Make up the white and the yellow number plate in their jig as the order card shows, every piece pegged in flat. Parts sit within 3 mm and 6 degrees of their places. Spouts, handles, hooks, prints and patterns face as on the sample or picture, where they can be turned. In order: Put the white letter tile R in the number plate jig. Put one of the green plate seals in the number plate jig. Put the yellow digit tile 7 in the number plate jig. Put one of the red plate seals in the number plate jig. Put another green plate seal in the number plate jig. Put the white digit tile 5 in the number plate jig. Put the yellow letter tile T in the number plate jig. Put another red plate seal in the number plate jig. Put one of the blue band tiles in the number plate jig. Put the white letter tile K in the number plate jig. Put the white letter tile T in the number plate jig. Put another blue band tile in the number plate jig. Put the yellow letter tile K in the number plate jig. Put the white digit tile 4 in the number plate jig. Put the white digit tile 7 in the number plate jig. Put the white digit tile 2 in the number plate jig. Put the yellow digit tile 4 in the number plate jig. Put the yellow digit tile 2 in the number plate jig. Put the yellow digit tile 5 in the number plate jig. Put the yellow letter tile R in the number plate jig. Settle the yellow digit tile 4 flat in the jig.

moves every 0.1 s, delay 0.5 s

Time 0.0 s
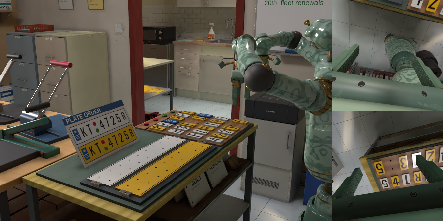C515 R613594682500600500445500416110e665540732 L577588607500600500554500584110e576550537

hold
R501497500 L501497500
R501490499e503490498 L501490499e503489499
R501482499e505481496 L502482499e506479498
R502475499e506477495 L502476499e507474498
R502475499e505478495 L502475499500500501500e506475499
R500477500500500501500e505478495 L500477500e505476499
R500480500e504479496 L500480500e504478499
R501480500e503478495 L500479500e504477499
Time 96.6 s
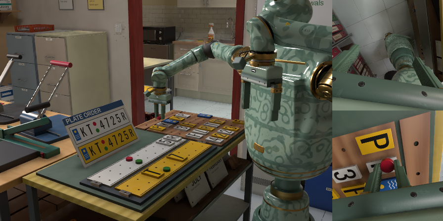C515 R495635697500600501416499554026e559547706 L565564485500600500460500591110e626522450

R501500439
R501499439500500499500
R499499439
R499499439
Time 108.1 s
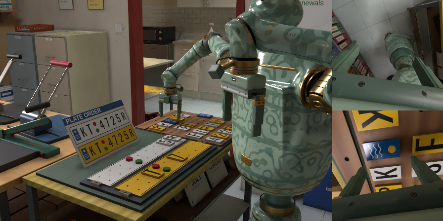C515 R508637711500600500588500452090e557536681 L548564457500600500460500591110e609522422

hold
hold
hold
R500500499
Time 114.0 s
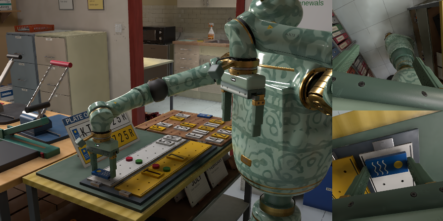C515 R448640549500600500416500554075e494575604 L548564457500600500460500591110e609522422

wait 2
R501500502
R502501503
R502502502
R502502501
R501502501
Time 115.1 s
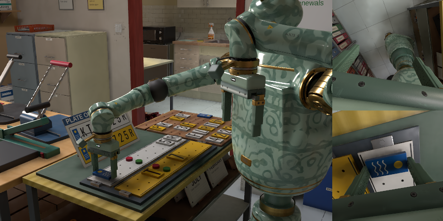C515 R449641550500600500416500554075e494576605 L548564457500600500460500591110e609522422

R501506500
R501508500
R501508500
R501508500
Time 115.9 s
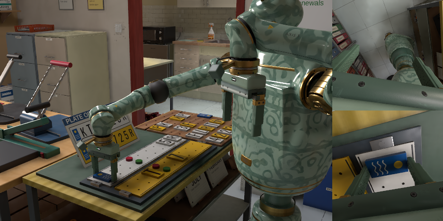C515 R449643550500600500416500554075e494577605 L548564457500600500460500591110e609522422

R501500501
hold
hold
R500499500
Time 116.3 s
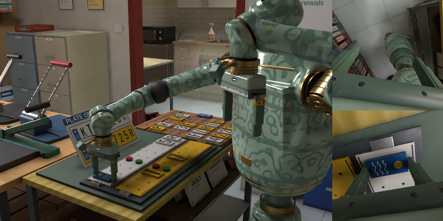C515 R449643550500600500416500554075e494577604 L548564457500600500460500591110e609522422

R500497500
R501494500
R501490500
R502487502
R506486510
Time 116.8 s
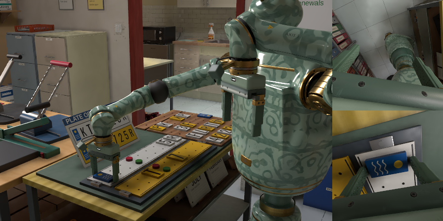C515 R449644550500600500416500554088e494577605 L548564457500600500460500591110e609522422

R512487519500500500503
R520490532
R527493544
R531497552e518501560
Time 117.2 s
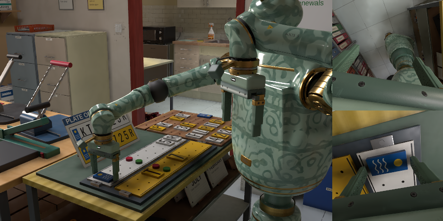C515 R449642550500600500416500554088e494576605 L548564457500600500460500591110e609522422

R533499556
R533501558
R532501558
R530501558
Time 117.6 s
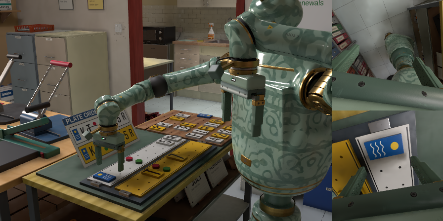C515 R454636558500600500416500554091e494573618 L548564457500600500460500591110e609522422

R529501559
R528501560
R526500560
R525500560
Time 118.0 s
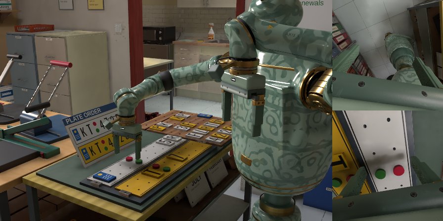C515 R467635582499600500416499554091e504572644 L548564457500600500460500591110e609522422

R523500560
R521500561
R519500562500500500500
R517500562e537472510
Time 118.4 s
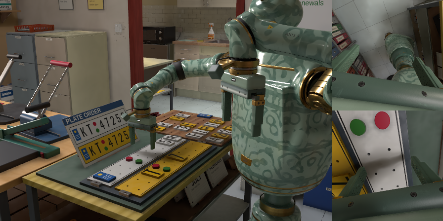C515 R480635608500600500416500554091e520564665 L548564457500600500460500591110e609522422

R516500562
R513500563
R511500564
R509501564
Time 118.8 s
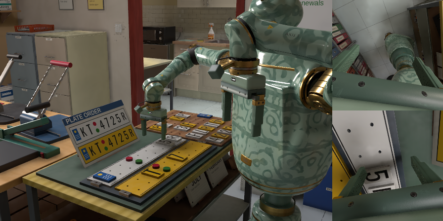C515 R490635634500600500415500553091e539548677 L548564457500600500460500591110e609522422

R507502564
R504505560500500501500e503506502
R502507554e499513503
R501509540
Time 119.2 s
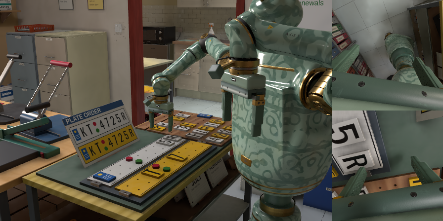C515 R497635658500600500415500553091e553538680 L548564457500600500460500591110e609522422

R500510524
R500508511
R500506503
hold
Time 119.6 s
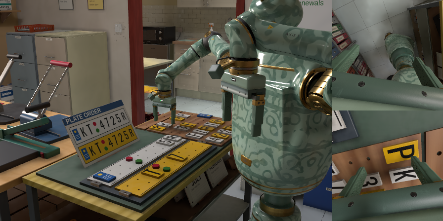C515 R500636686501600500416501554091e557536681 L548564457500600500460500591110e609522422

hold
hold
hold
hold
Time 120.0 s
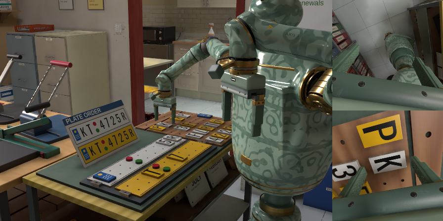C515 R501640702500600499415501553091e554541681 L548564457500600500460500591110e609522422

R500500499
hold
hold
hold
R501502500
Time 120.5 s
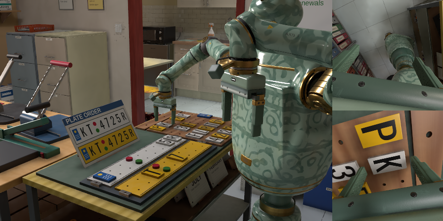C515 R501641702500600500415500553091e554541681 L548564457500600500460500591110e609522422

R502505501
R501507501
R500508501
R500506500
R501504500500500500460
R501501500500500500460
R500500500501500500460
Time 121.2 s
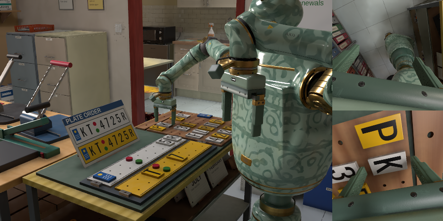C515 R501642702500600500415500553091e553542681 L548564457500600500460500591110e609522422

R500500500501500500490
R500499500500500500490
R500497500500500500490
R500493500
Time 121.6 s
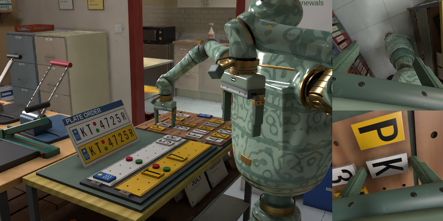C515 R501645702500600500415500553087e552543681 L548564457500600500460500591110e609522422

R501489499
R501486497
R501484490
R500485479
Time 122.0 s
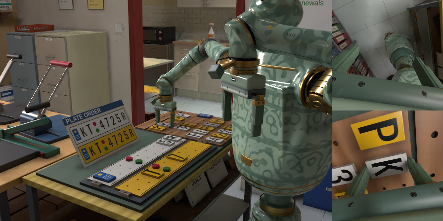C515 R501645702500600500415500553075e552543681 L548564457500600500460500591110e609522422

R500488463499500500500
R499491449e506492499
R496495440e499497499
R493498436e491502499
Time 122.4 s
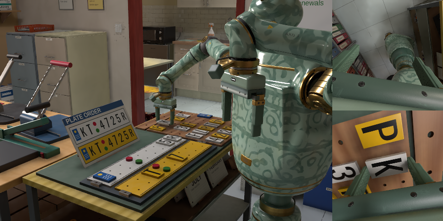C515 R501640701500600501415500553075e554541681 L548564457500600500460500591110e609522422

R490499435e485507499
R487499436499500499500
R485499437
R483500438
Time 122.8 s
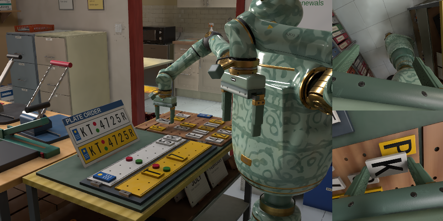C515 R501635686500600500415500553075e557536681 L548564457500600500460500591110e609522422

R481500439500500500500
R479499439
R477499440
R476499440
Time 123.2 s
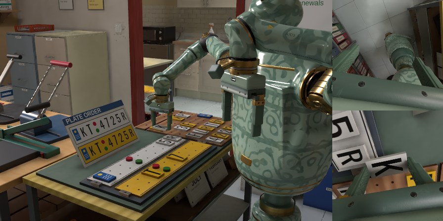C515 R496635658500600500415500553075e551538680 L548564457500600500460500591110e609522422

R475499440
R474499441e458530462
R473499441
R472499442
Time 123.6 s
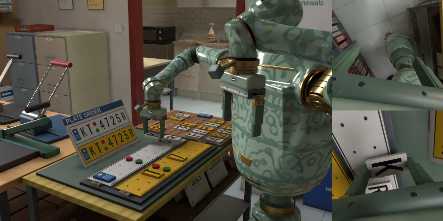C515 R488635631500600500415500553075e536551676 L548564457500600500460500591110e609522422

R473500442
R473500442
R474503445
R477506451
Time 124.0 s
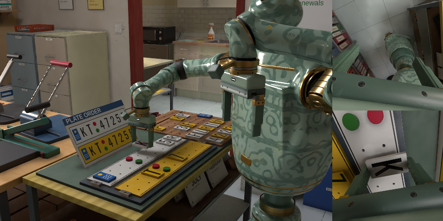C515 R477635605500600500416500554075e517567662 L548564457500600500460500591110e609522422

R484508465
R490508479
R495507491
R499505497
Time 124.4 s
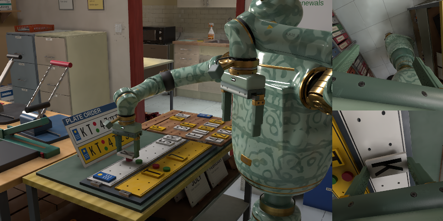C515 R464635579501600500416500554075e502574640 L548564457500600500460500591110e609522422

R500503500
hold
hold
hold
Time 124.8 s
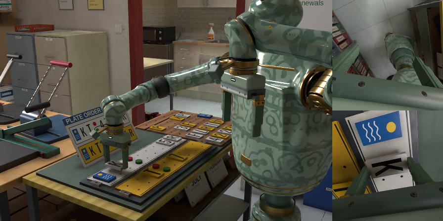C515 R457638562500600500416500554075e496576622 L548564457500600500460500591110e609522422

hold
hold
R501500501
hold
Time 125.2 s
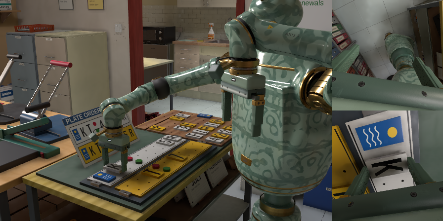C515 R456640562500600500416500554075e496577621 L548564457500600500460500591110e609522422

R501499501
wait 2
R500501501
R500502501
R500503501
R500504500
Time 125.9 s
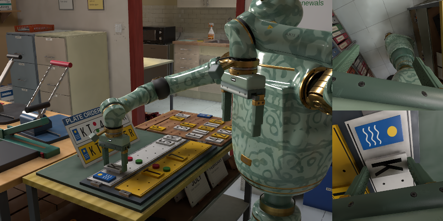C515 R456640562500600500416500554075e497577622 L548564457500600500460500591110e609522422

R500505500
R500505500
R501506501
R501507501
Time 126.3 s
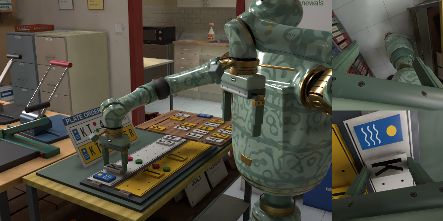C515 R456641562500600500416500554075e497578622 L548564457500600500460500591110e609522422

R500508501
R500508501
R500509501
hold
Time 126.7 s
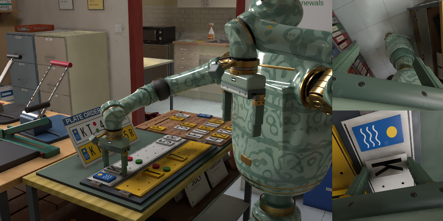C515 R456642562500600500416500554075e497578621 L548564457500600500460500591110e609522422

hold
R500505501
R501501501501500499513
R501500501
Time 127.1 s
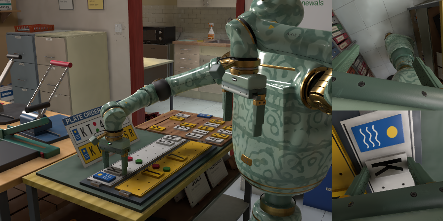C515 R456643562499600499416500554075e497579621 L548564457500600500460500591110e609522422

hold
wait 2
R500497500
R500494500
R500490501
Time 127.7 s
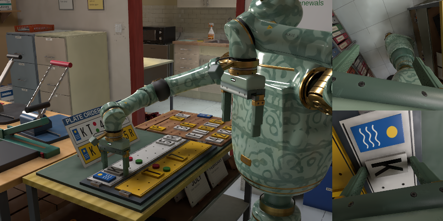C515 R456643562500600500416500554088e497579621 L548564457500600500460500591110e609522422

R501488503
R504487510
R508487520500500500503
R513489536
R517493549
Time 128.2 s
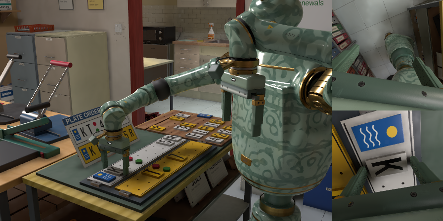C515 R456642562500600500416500554088e497578621 L548564457500600500460500591110e609522422

R522497556
R525500559
R527501560
R529501559
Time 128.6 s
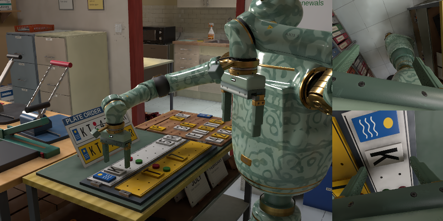C515 R458637567500600500416500554091e497575627 L548564457500600500460500591110e609522422

R531500559
R532500558
R533500556
R534500554500501500500
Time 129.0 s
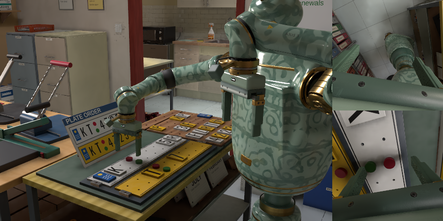C515 R465635587500600500416500554091e507571649 L548564457500600500460500591110e609522422

R536500554
R538501553
R539501552
R540500551e542466505
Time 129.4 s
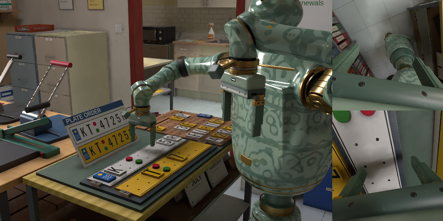C515 R480635616500600500416500554091e524561669 L548564457500600500460500591110e609522422

R542500549e543470502
R543500548
R545500547
R546500545500500500500
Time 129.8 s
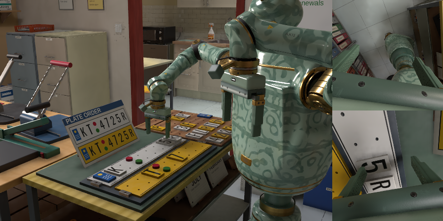C515 R496635639500600500416500554091e544543679 L548564457500600500460500591110e609522422

R547500544e535485494
R548500543e536490494
R550501542e535494493
R550502540e534499493
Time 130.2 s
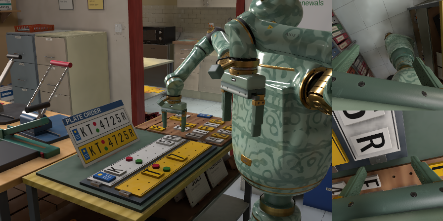C515 R512635658500600500416500554091e562529680 L548564457500600500460500591110e609522422

R548505536e530503494
R544508531e518503496
R532509523501500500500e505502499
R520508514e498502501
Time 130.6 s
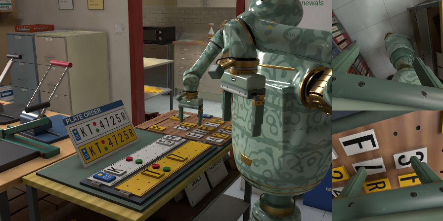C515 R535635681500600500416500554091e578522677 L548564457500600500460500591110e609522422

R509507507e496502502
R503505502
hold
hold
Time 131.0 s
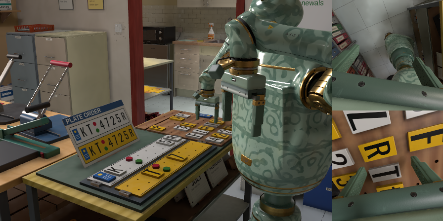C515 R556637696500600499416500554091e590523675 L548564457500600500460500591110e609522422

hold
hold
hold
R499500500
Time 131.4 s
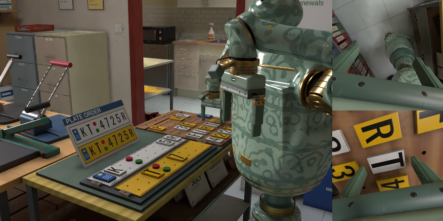C515 R562640700500600500416500554091e590524675 L548564457500600500460500591110e609522422

hold
R500500500
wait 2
R501502500500499500500
R501505500
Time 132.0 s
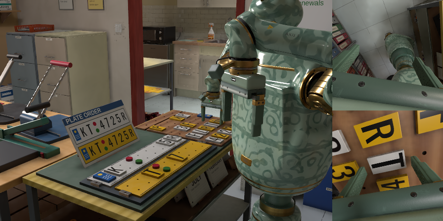C515 R561640700500600500416500554091e590524675 L548564457500600500460500591110e609522422

R501507500500499500500
R500508500
R500506499
R500504499500500500460
R500501500500500500460
R501500500500500500460
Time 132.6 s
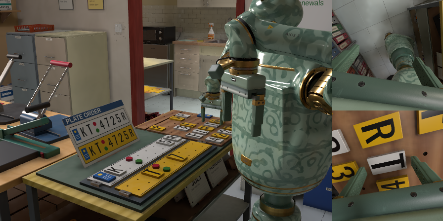C515 R562641700500600500415500553091e589525676 L548564457500600500460500591110e609522422

R501500500500500500490
R500499500500500500490
R500497500500500500490
R500494500
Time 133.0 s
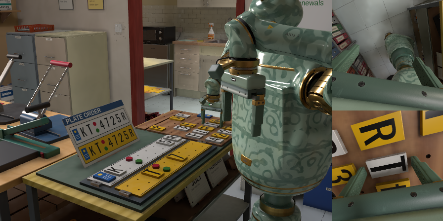C515 R562644700500600500415500553089e588527677 L548564457500600500460500591110e609522422

R500489500
R498486499
R492485494
R483486488
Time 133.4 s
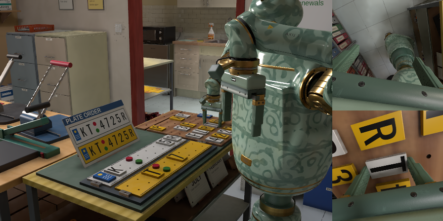C515 R562644700500600500415500553075e588527677 L548564457500600500460500591110e609522422

R469489479
R458492471e470489501
R453495464e464493502
R451498461e461497502
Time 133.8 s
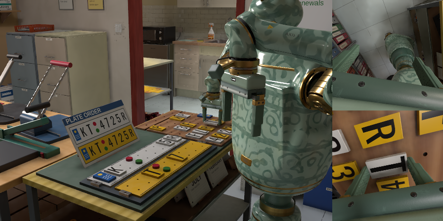C515 R562641700500600500415500552075e589524675 L548564457500600500460500591110e609522422

R451500458499501500500e461502502
R452500457e465507503
R453499455e469511503
R455499454e471517504
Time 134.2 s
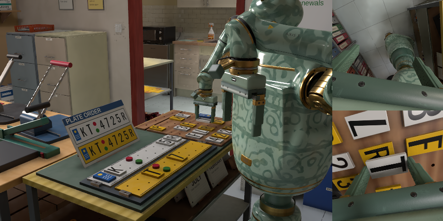C515 R549635691500600500415500553075e580518674 L548564457500600500460500591110e609522422

R456499453e471522504
R457499452e470527504
R459499451500500500500e469534503
R461499450
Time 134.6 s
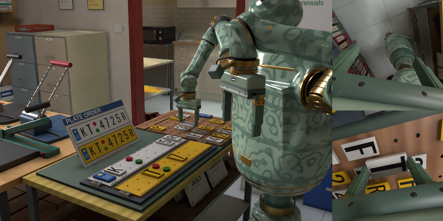C515 R527635673501600500415501553075e563518675 L548564457500600500460500591110e609522422

R462499448
R464499447
R466499446
R467499445500499500500
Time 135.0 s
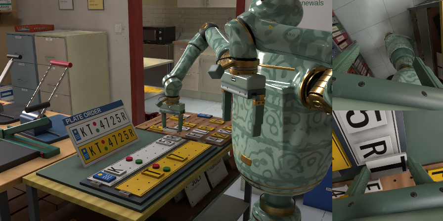C515 R507635653500600500415500553075e550527677 L548564457500600500460500591110e609522422

R469499443
R471499441
R474500441e462533454
R476501441
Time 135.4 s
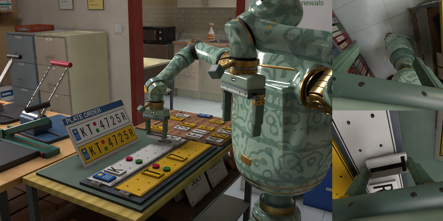C515 R490635630500600500416500554075e535548676 L548564457500600500460500591110e609522422

R478503444
R481505450
R487507463e483504468
R493509477e490501480
